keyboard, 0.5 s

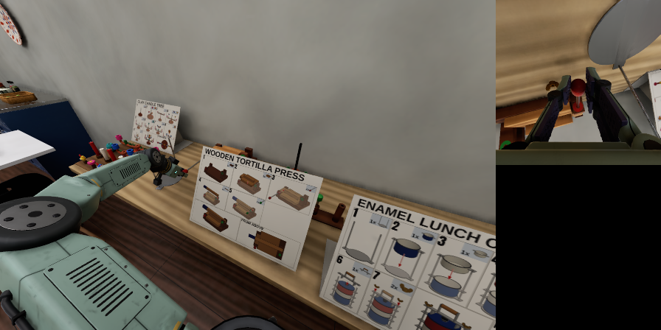R -323 505 639, 11 76 64, -85 -25 45, 22. Base. Camera 563, 0 58 81, 100 0 0

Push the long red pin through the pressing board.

> d8 w15 x22
